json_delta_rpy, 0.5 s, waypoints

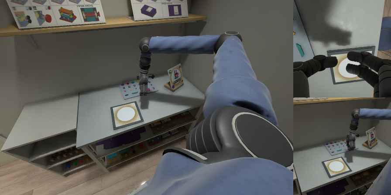R 643 -473 949, -2 16 -99, -86 50 9, 18, tips 0 -21 158, 15 20 160, -15 20 160. Camera 117 -63 1529, 55 -48 -69, -66 -75 0

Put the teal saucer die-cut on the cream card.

{"arm": {"position": {"x": 29.1, "y": -10.6, "z": 32.0}, "rotation": {"roll": -8.9, "pitch": -0.2, "yaw": 10.5}, "thumb": {"thumb_x": 0.0, "thumb_y": -0.2, "thumb_z": 0.1}, "index": {"index_x": 0.0, "index_y": 0.3, "index_z": 0.1}, "middle": {"middle_x": 0.0, "middle_y": 0.3, "middle_z": 0.1}}}
